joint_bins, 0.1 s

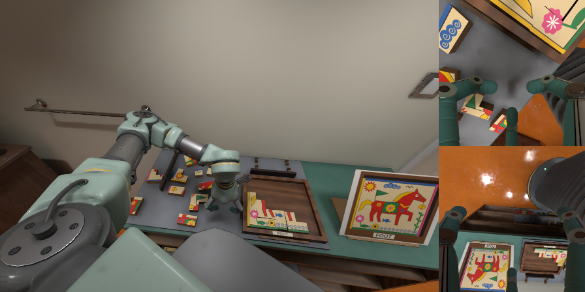R joints 115 85 -84 136 -120 141 90, 266 -384 1098, 0 0 -100, 0 100 0, 142, tips 0 -82 147, 71 41 147, -71 41 147. L joints 75 45 -98 131 -141 100 -38, 355 180 849, 1 0 -100, -7 -100 0, 47, tips 0 32 133, 27 -16 133, -27 -15 133. Torso joints 378. Base. Camera 96 42 1419, 63 39 -68, 52 -85 0

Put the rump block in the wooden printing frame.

128 128 128 128 128 128 128 255 128 128 128 128 128 128 128 128 128 124 147 129 135 126 124 135 85 128 128 128 128 128 128 128 128 128 128 128 128 128
